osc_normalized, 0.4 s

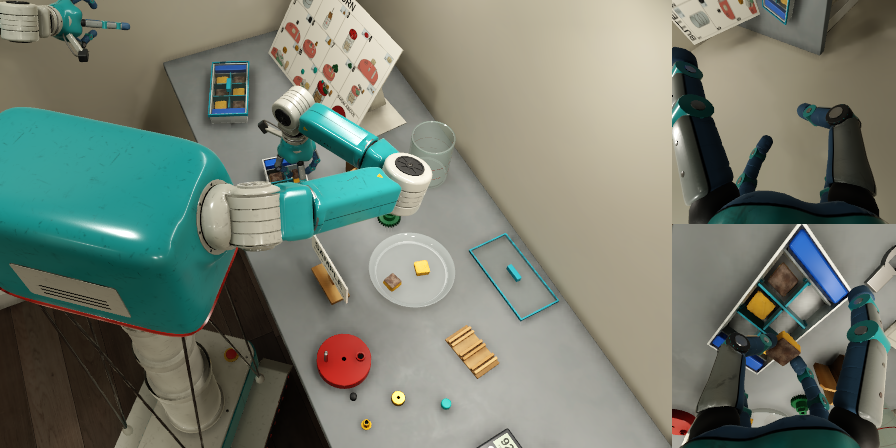R 382 -238 83, 1 0 -100, 48 -88 1, 25, tips 0 -19 123, 83 0 118, 0 19 123, -84 0 118. L 489 259 330, 81 -12 -57, -58 -2 -82, 43, tips 0 28 123, 96 0 108, 0 -28 123, -93 0 111. Base. Camera -517 -553 1272, 54 13 -83, 25 -97 1

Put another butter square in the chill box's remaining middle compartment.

[0.001, 0.004, -0.012, 0.002, 0.002, 0.017, 0.84, 0.000, 0.000, 0.000, 0.000, 0.000, 0.000, 0.000, 0.000, 0.000, 0.000, 0.000, 0.000, 0.000, 0.000, 0.000, 0.000, 0.000, 0.000, 0.31, 0.000, 0.000, 0.000, 0.000, 0.000, 0.000, 0.000, 0.000, 0.000, 0.000, 0.000, 0.000, 0.000, 0.000, 0.000]
